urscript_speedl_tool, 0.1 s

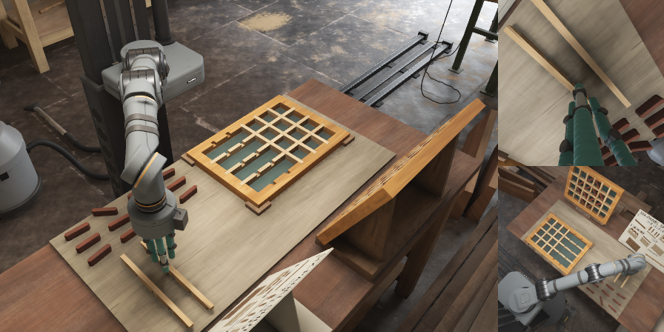R -195 904 628, 1 100 -1, -70 0 -72, 30. Base. Camera 963, 0 69 72, 100 -1 0

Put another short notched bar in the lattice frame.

speedl(in_tool([-0.001, 0.000, 0.020, -0.03, -0.04, -0.04]), a=5)
rq_move(195)
set_base([0.000, 0.000, 0.00])
